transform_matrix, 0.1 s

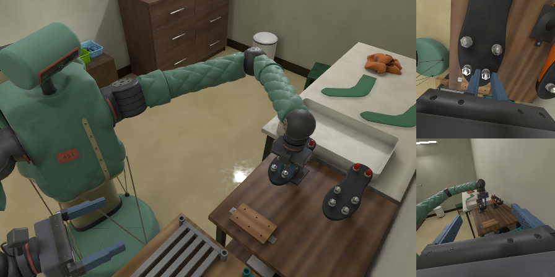R 621 -82 406, 17 98 -7, 98 -17 8, 110. L 675 475 172, 1 0 -100, 99 14 0, 24. Camera 969 -133 928, -54 48 -70, 66 75 1
right matrix: -0.071 0.982 0.173 0.621 0.086 -0.167 0.982 -0.082 0.994 0.084 -0.072 0.406; gripper: 0.110
left matrix: -0.139 0.990 0.005 0.675 0.990 0.139 -0.003 0.475 -0.004 0.005 -1.000 0.172; gripper: 0.024

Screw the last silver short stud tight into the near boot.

right matrix: -0.073 0.982 0.173 0.621 0.085 -0.167 0.982 -0.082 0.994 0.086 -0.071 0.406
left matrix: -0.340 0.941 0.005 0.676 0.941 0.340 -0.003 0.475 -0.004 0.003 -1.000 0.171; gripper: 0.007
